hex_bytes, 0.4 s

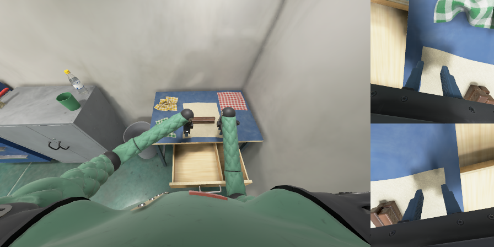R 271 808 506, 0 100 0, 2 0 -100, 36. L 10 812 495, -1 100 0, -1 0 100, 34. Base. Camera 1655, 0 81 58, 100 0 0

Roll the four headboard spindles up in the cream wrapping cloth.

82C83791F800800800AC37FC8048FF800800800B0E800800800
